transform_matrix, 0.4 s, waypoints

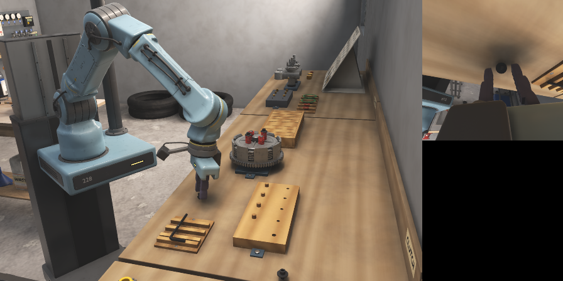R 626 64 24, -6 -12 -99, 92 -40 0, 30. Base. Camera 1305 -438 460, -73 59 -35, 64 77 -5
matrix: 0.395 0.917 -0.057 0.626 0.909 -0.399 -0.119 0.064 -0.132 -0.005 -0.991 0.024; gripper: 0.030
base: 0.000 0.000 0.000

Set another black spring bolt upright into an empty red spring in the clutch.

matrix: 0.387 0.916 0.104 0.624 0.884 -0.401 0.242 0.058 0.263 -0.002 -0.965 0.020
